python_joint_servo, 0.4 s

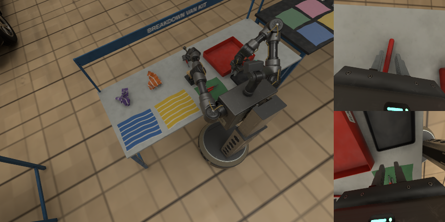R joints 128 31 -107 144 -66 21 113, 349 -200 132, 0 0 -100, -100 2 0, 26. L joints 93 -16 -132 23 -44 20 -44, 800 7 30, 51 -13 -85, -24 -97 0, 32. Torso joints 604. Base. Camera -282 697 1407, 43 -15 -89, -48 -87 -9
right.servo_j([2.230, 0.543, -1.872, 2.512, -1.149, 0.369, 1.979])
right.gripper.move(0.026)
left.servo_j([1.626, -0.277, -2.309, 0.403, -0.767, 0.357, -0.775])
left.gripper.move(0.032)
torso.move(0.604)
base.move(0.000, 0.000, 0.000)

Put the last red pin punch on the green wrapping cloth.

left.servo_j([1.584, -0.310, -2.383, 0.321, -0.731, 0.418, -0.754])
